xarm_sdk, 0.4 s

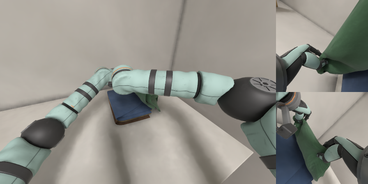R 690 -13 151, 37 -13 -92, 81 -45 39, 1, tips 15 36 102, 17 50 105, 7 49 104. L 857 66 150, 61 -24 -76, -60 48 -64, 0, tips 18 -36 102, 18 -51 106, 1 -44 105. Base. Head 0 12. Camera 282 0 399, 84 0 -54, 0 -100 0
right.set_servo_cartesian([689.9, -13.4, 151.5, 157.2, -3.3, 62.4])
right.set_gripper_position(12)
right.move_thumb(14.7, 35.5, 102.2)
right.move_index(17.4, 49.9, 105.3)
right.move_middle(6.6, 48.6, 104.1)
left.set_servo_cartesian([856.8, 66.4, 150.3, -139.8, 8.6, -121.2])
left.set_gripper_position(0)
left.move_thumb(18.5, -36.2, 102.5)
left.move_index(17.8, -51.3, 106.4)
left.move_middle(0.8, -44.3, 104.8)
base.move(0.0, 0.0, 0.0)
head.move(0.1, 12.0)

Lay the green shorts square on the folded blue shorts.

right.set_servo_cartesian([682.9, 1.7, 141.4, 156.5, -3.6, 60.4])
right.set_gripper_position(0)
right.move_thumb(18.4, 67.9, 80.9)
right.move_index(16.4, 23.0, 90.5)
right.move_middle(4.4, 36.6, 97.8)
left.set_servo_cartesian([851.0, 82.0, 139.8, -140.4, 9.3, -123.6])
left.move_thumb(19.4, -69.8, 79.2)
left.move_index(15.9, -20.1, 88.9)
left.move_middle(4.7, -32.0, 97.5)
